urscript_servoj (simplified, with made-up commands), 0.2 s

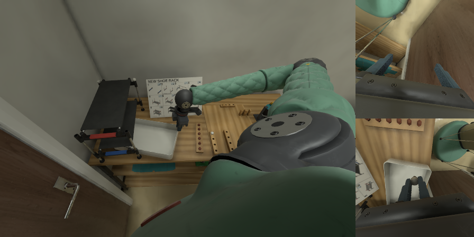R joints 43 77 -70 136 65 -72 -6, 472 -340 1029, 5 11 -99, -91 42 0, 18. L joints -56 34 -15 121 -18 -34 38, 155 298 697, 49 -6 -87, 21 98 5, 110. Torso joints 900. Base. Head -38 50. Camera 113 -51 1655, 51 -40 -77, -62 -79 0
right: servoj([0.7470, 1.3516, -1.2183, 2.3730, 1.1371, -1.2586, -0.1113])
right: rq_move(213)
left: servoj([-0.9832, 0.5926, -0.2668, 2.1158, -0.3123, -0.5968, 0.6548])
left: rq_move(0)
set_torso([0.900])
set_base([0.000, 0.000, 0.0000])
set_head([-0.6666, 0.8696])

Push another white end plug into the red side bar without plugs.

right: servoj([0.8300, 1.2515, -1.2223, 2.3723, 1.1713, -1.3569, -0.0870])
right: rq_move(255)
left: servoj([-0.9843, 0.5926, -0.2662, 2.1168, -0.3128, -0.5964, 0.6550])
set_base([0.000, 0.000, -0.0002])
set_head([-0.6642, 0.8689])
